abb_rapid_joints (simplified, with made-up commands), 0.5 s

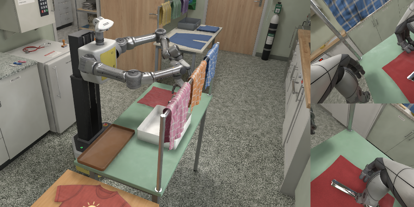R joints 85 25 -63 60 -104 84 -134, 683 41 883, -41 3 -91, 91 9 -40, 40, tips 14 23 134, 25 79 135, 6 79 135, -11 79 131. L joints 78 72 -77 120 58 -65 75, 668 249 928, 0 -3 -100, -100 0 0, 48, tips 13 -18 134, 25 -84 136, 6 -80 135, -11 -81 131. Torso joints 598. Base. Camera 1199 -1655 1847, -32 80 -51, 92 40 4
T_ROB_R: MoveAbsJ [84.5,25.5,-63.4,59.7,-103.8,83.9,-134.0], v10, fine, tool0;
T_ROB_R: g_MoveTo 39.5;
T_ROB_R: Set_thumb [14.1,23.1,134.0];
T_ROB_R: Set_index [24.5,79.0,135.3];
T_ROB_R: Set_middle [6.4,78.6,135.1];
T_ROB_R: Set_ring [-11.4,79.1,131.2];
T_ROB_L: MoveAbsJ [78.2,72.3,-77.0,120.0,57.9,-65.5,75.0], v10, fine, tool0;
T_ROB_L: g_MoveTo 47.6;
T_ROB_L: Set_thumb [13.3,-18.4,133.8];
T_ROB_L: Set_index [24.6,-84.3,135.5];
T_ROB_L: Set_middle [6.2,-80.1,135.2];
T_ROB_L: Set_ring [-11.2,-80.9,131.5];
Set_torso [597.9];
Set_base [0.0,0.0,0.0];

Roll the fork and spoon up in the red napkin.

T_ROB_R: MoveAbsJ [81.4,36.2,-62.9,77.3,-113.2,76.9,-123.0], v150, fine, tool0;
T_ROB_R: g_MoveTo 39.6;
T_ROB_R: Set_thumb [14.2,22.9,134.1];
T_ROB_R: Set_index [24.5,79.1,135.3];
T_ROB_R: Set_middle [6.4,78.7,135.0];
T_ROB_L: MoveAbsJ [77.3,63.9,-76.8,114.9,54.6,-64.6,79.5], v150, fine, tool0;
T_ROB_L: g_MoveTo 42.5;
T_ROB_L: Set_thumb [13.4,-20.2,133.8];
T_ROB_L: Set_index [24.6,-81.7,135.5];
T_ROB_L: Set_middle [6.2,-78.1,135.2];
T_ROB_L: Set_ring [-11.2,-78.9,131.5];
Set_torso [596.3];
Set_base [0.0,-0.3,0.0];
